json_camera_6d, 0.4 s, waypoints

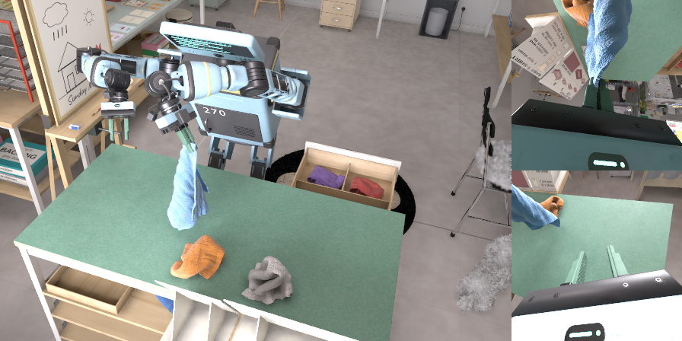R -479 -119 1675, 6 99 -10, -99 5 -11, 38. L -190 -69 1420, 44 87 23, 61 -47 63, 3. Base. Camera 2019, 4 -78 -63
{"right": {"position": [-0.479, -0.119, 1.675], "rotation": [0.104, -0.105, -0.989, -0.993, 0.051, -0.109], "gripper": 0.038}, "left": {"position": [-0.190, -0.069, 1.420], "rotation": [-0.659, 0.135, 0.740, 0.612, -0.475, 0.632], "gripper": 0.003}, "base": [0.000, 0.000, 0.000]}

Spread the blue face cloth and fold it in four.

{"right": {"position": [-0.479, -0.119, 1.675], "rotation": [0.104, -0.105, -0.989, -0.993, 0.051, -0.109], "gripper": 0.038}, "left": {"position": [-0.191, -0.069, 1.420], "rotation": [-0.658, 0.134, 0.741, 0.614, -0.474, 0.631], "gripper": 0.000}, "base": [0.000, 0.000, 0.000]}
